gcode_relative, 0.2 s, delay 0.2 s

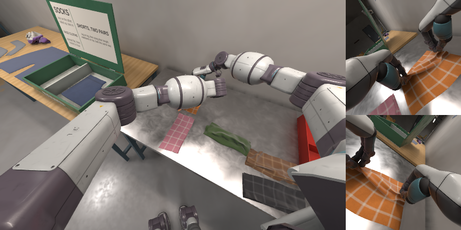R 819 -360 56, 5 8 -100, 59 80 9, 0, tips 20 58 150, 28 67 155, 6 63 152. L 675 -257 70, 13 10 -99, -79 -59 -17, 0, tips 23 -53 151, 30 -72 154, 6 -69 152. Base. Head -14 54. Camera 164 -18 672, 56 -14 -81, -25 -97 0

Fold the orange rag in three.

T1 G91 G1 X-1.9 Y1.3 Z0.0 A0.0 B0.0 C0.2 S21.4
T1 M100 (thumb) -2.3 -32.8 6.7
T1 M100 (index) 2.0 30.3 6.5
T1 M100 (middle) -0.9 20.3 3.1
T2 G91 G1 X0.2 Y0.5 Z2.2 A0.0 B0.0 C-0.5 S0.0
